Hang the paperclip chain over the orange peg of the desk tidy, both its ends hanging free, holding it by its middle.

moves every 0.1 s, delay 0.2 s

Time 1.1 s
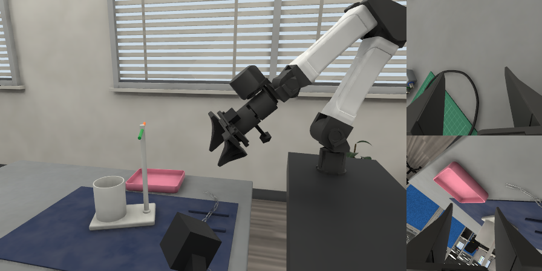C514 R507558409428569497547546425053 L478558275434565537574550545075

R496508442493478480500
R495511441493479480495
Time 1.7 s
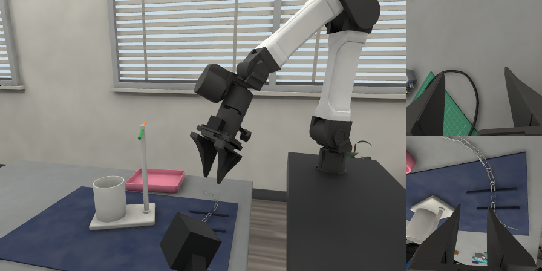C514 R504562381463586465583514446034 L478558275434565537574550545075

R500509481498493493500
R500505489498496496497
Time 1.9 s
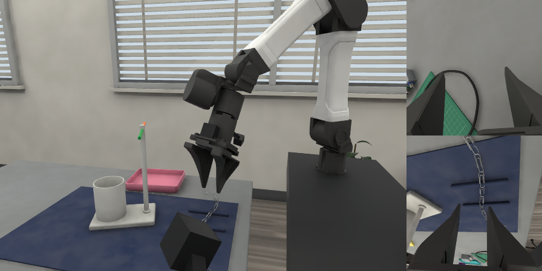C514 R504564374473587460588505453034 L478558275434565537574550545075

R500502494499498498497
hold
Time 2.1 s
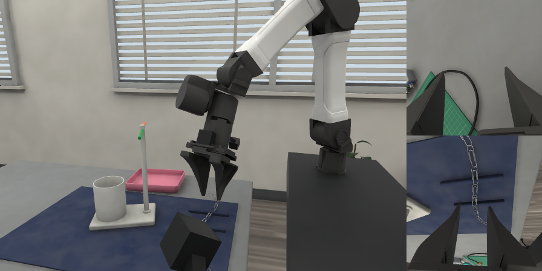C514 R504566371479588458590501457034 L478558275434565537574550545075

hold
hold
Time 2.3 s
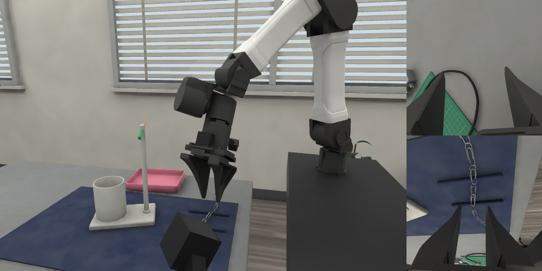C514 R504566370480588457590499457031 L478558275434565537574550545075

R498506496500499500500
R496512494500500500495
R495518493
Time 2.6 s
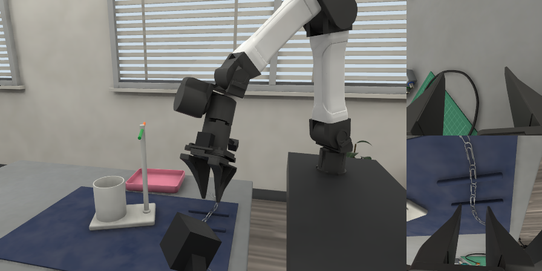C514 R504566370480588457590499457031 L478558275434565537574550545075

R496521493
R499521495
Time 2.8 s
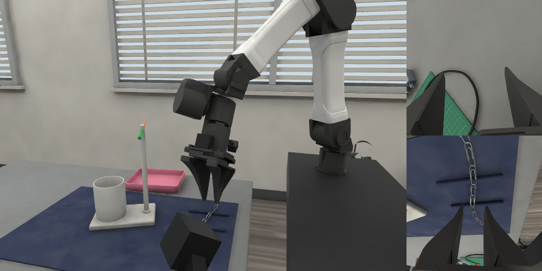C514 R503568369480588457591499458026 L478558275434565537574550545075

R502520496501500499496
R503518498
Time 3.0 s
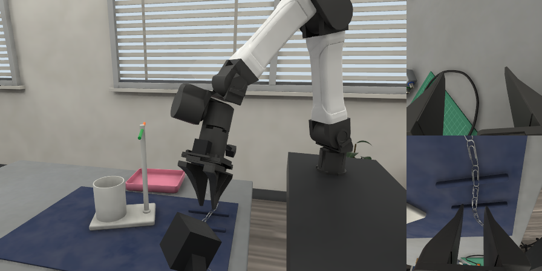C514 R502570368480588456590500457026 L478558275434565537574550545075

R503515499
R503512500
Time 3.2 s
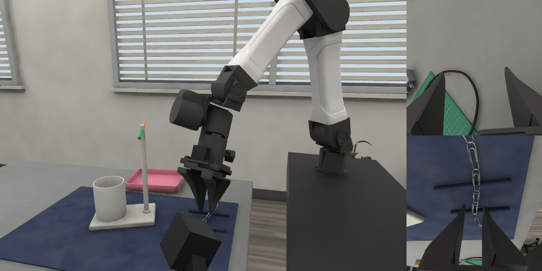C514 R502573367479588456591500458022 L478558275434565537574550545075

hold
hold
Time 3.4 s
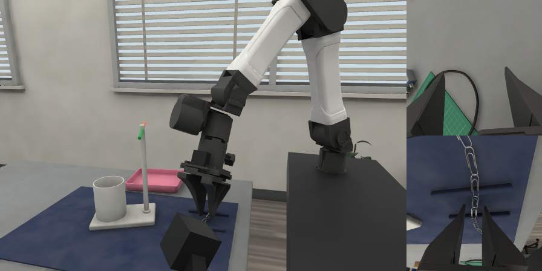C514 R502575367480588456591500458022 L478558275434565537574550545075

R503505500501501499478
hold
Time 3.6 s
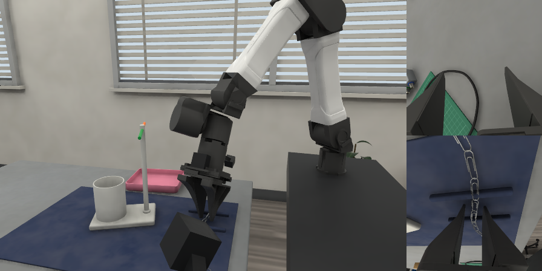C514 R502576367480588456591500458022 L478558275434565537574550545075

hold
hold
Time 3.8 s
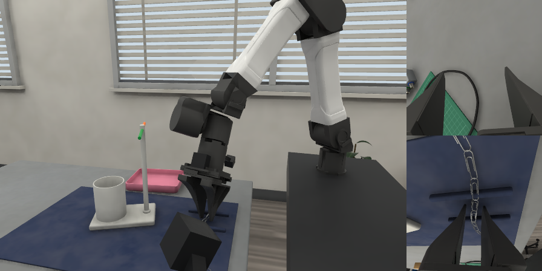C514 R502575367479588456590500457008 L478558275434565537574550545075

hold
hold
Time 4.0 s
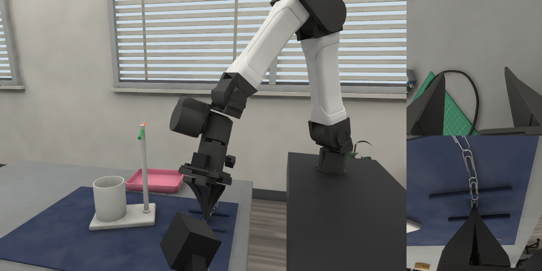C514 R502575367479588456590500457000 L478558275434565537574550545075

hold
R500491499501500500500
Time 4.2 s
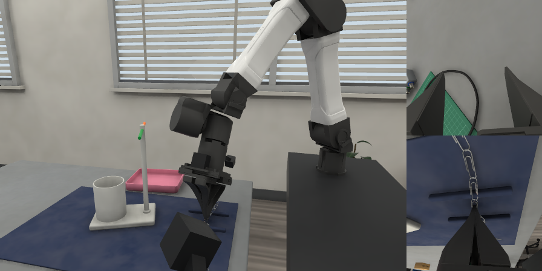C514 R502575367479588456590500457000 L478558275434565537574550545075

R498477497500501502500
R496464499
R492454501499503504500
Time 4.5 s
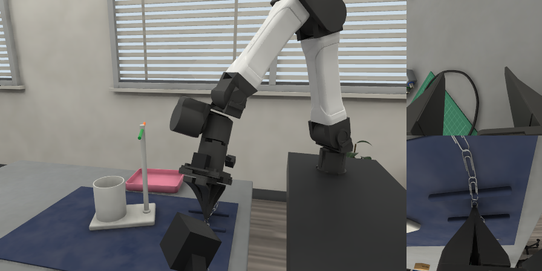C514 R502575367480588457590499457000 L478558275434565537574550545075

R489450503499507504500
R489450505499512504500
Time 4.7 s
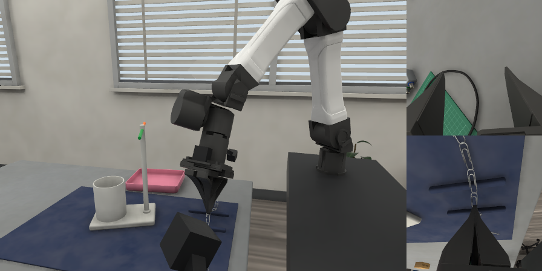C514 R502570367480588457590499456000 L478558275434565537574550545075

R489447507499516502500
R488441509499519502500
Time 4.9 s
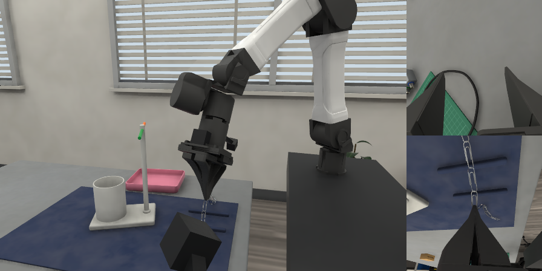C514 R501562367477587457588501453000 L478558275434565537574550545075

R487437511499520502500
R486436514499520502500
